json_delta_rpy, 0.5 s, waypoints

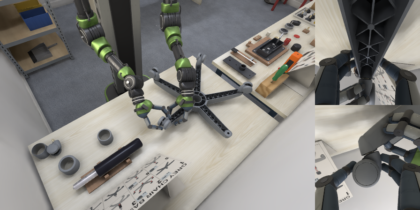R 630 -59 113, 74 55 -39, -48 83 28, 47, tips 0 -30 145, 12 33 147, -12 34 147. L 613 9 62, 18 -59 -79, 96 29 0, 33, tips 0 26 145, 12 -25 147, -12 -24 147. Base. Camera 967 -294 855, -49 28 -83, 44 90 4

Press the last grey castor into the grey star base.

{"right": {"position": {"x": -39.8, "y": -61.9, "z": 34.4}, "rotation": {"roll": -6.0, "pitch": 3.5, "yaw": -1.9}, "grip": 0.70, "thumb": {"thumb_x": 0.0, "thumb_y": -23.8, "thumb_z": 1.0}, "index": {"index_x": 0.0, "index_y": 20.1, "index_z": -0.6}, "middle": {"middle_x": 0.0, "middle_y": 19.4, "middle_z": -0.7}}, "left": {"position": {"x": 2.6, "y": 15.4, "z": 56.3}, "rotation": {"roll": -0.4, "pitch": -0.2, "yaw": 4.5}, "grip": 0.60, "thumb": {"thumb_x": 0.0, "thumb_y": 23.4, "thumb_z": 0.0}, "index": {"index_x": 0.0, "index_y": -23.5, "index_z": -0.9}, "middle": {"middle_x": 0.0, "middle_y": -24.6, "middle_z": 0.1}}, "base": {"forward": 0.1, "left": -0.1, "turn_left": 0.0}}
